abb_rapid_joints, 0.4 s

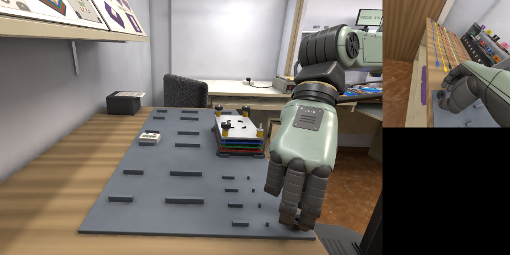R joints -42 9 83 16 -58 -27, 439 414 45, -1 0 -100, 42 91 -1, 30, tips 19 32 149, 31 80 150, 8 80 150, -13 49 80. Torso joints 788. Base. Camera 570 716 281, 14 -92 -36, -99 -16 3
MoveAbsJ [-42.1,8.6,82.6,16.2,-57.9,-27.5], vmax, fine, tool0;
g_MoveTo 29.7;
Set_thumb [19.4,31.6,148.8];
Set_index [31.0,80.3,149.9];
Set_middle [7.9,80.5,149.9];
Set_ring [-13.4,48.7,79.6];
Set_torso [788.1];
Set_base [0.0,0.0,0.0];

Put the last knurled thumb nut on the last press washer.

MoveAbsJ [-42.1,8.9,79.2,16.8,-54.8,-28.5], vmax, fine, tool0;
g_MoveTo 30.1;
Set_thumb [19.8,31.1,148.3];
Set_index [31.3,79.6,150.4];
Set_ring [-13.3,48.9,79.0];
Set_base [0.1,0.0,0.0];
